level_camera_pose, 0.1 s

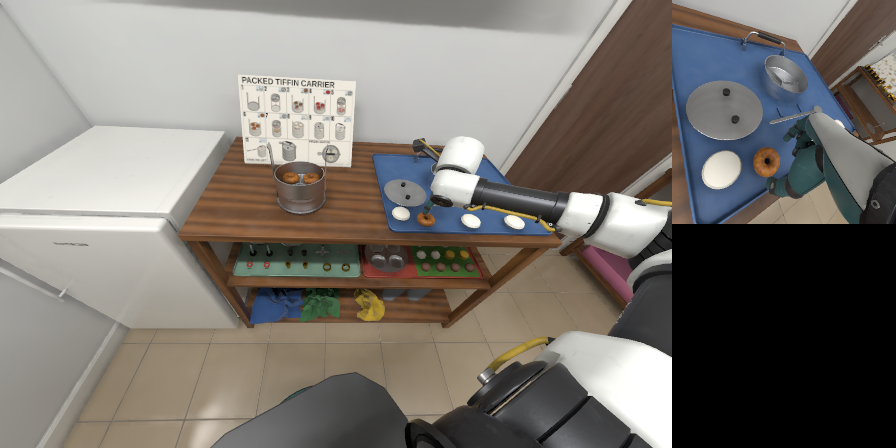R 312 430 487, -10 99 2, 75 6 66, 41, tips 15 8 124, 15 85 125, 6 43 74, -10 40 66, -21 39 59. Base. Head -25 40. Camera 508, 4 73 68, 100 -6 0
R578607372490599502575506566041t500500500i500500500m500500500r500500500l500500500 B500500500 E500500

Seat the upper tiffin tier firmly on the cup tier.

Rt501499500
